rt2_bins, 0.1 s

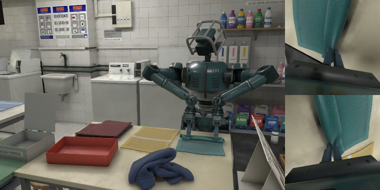R 408 -68 843, 39 -1 -92, 92 -1 39, 8. L 405 89 843, 39 0 -92, -92 -1 -39, 9. Base. Camera 1801 116 1397, -93 -31 -22, -31 95 -2

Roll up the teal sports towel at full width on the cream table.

0 128 128 128 128 128 128 246 128 128 128 128 128 128 244 128 128 128
